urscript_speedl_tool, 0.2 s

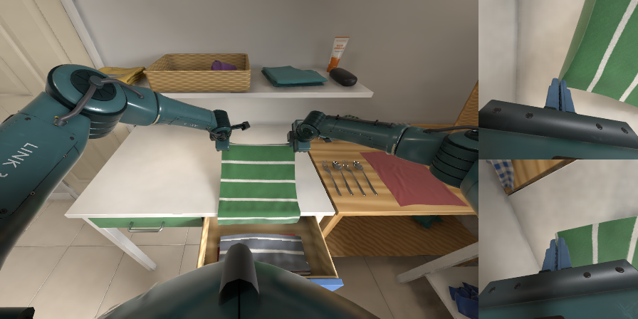R 223 437 565, 0 81 59, 1 59 -81, 2. L -60 431 567, 0 80 60, 3 60 -80, 2. Base. Head 0 43. Camera 1403, 0 68 73, 100 0 0

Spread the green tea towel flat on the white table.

speedl(in_tool([0.000, 0.000, 0.000, 0.00, 0.00, 0.00]), a=5) # right
rq_move(255) # right
speedl(in_tool([0.000, 0.000, 0.000, 0.00, 0.00, 0.00]), a=5) # left
rq_move(254) # left
set_base([0.000, 0.000, 0.00])
set_head([0.00, 0.00])
